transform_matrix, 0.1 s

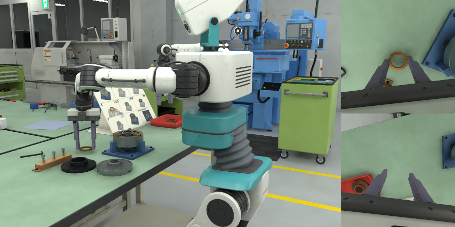R 424 -260 978, 0 0 -100, 35 94 0, 64. L 580 147 829, 0 0 -100, -86 -51 0, 57. Base. Camera -457 1191 1256, 49 -85 -20, -86 -50 0
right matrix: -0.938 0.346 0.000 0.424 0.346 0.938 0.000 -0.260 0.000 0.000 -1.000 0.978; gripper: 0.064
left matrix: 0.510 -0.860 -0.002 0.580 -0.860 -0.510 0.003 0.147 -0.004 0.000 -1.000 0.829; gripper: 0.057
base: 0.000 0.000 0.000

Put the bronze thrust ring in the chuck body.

right matrix: -0.938 0.346 0.001 0.424 0.346 0.938 -0.002 -0.260 -0.001 -0.001 -1.000 0.979; gripper: 0.065
left matrix: 0.510 -0.860 -0.005 0.579 -0.860 -0.510 0.003 0.147 -0.006 0.003 -1.000 0.870; gripper: 0.047
